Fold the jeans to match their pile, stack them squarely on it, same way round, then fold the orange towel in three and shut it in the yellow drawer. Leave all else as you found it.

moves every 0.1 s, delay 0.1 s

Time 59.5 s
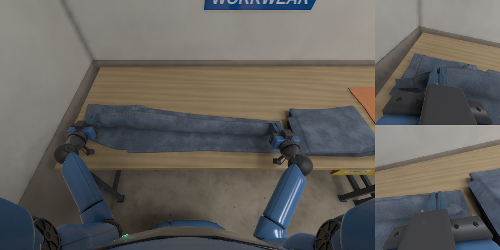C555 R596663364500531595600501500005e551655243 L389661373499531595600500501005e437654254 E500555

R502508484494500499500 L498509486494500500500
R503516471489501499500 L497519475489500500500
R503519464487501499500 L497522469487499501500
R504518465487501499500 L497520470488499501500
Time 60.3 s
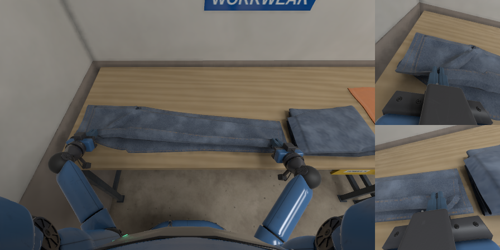C555 R597672349498550587600501502005e546654238 L389672360500550587600499500005e440655249 E500555

hold
hold
hold
hold
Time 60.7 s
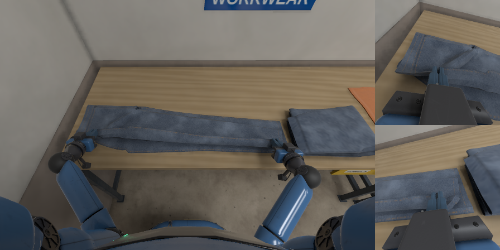C555 R597672349498550587600501501005e546654237 L389672360500550587600499500005e440655249 E500555

hold
R503498503501501499500 L497499500
R503497507502501499500 L497499501501499501500
R504495512503501499500 L497498502502499501500
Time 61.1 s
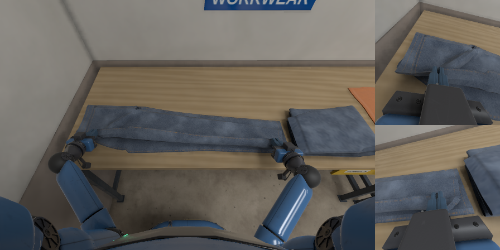C555 R597672350498549587600501501005e546654238 L389672360500550587600499500005e440655249 E500555

R504494516505501499500 L497498503502499501500
R504494517505502498500 L497498504502499501500
R504494516505502498500 L497498504502499501500
R503495513504501499500 L496498503502499502500
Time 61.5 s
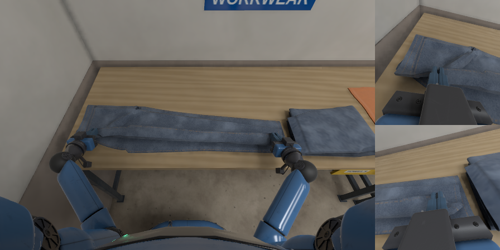C555 R597670356499544590600500501005e549655240 L389671362500547588600499500005e440655249 E500555

R503496509503501499500
R504497505 L497499501501499501500
hold
hold
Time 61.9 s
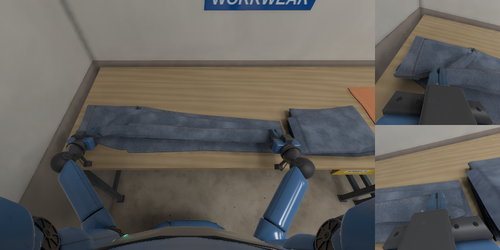C555 R597669360499541591600500501005e550655242 L389671362500546589600500500005e440655250 E500555

hold
hold
R503493503501502499500
R503485507502502499500
R502478512504501498500
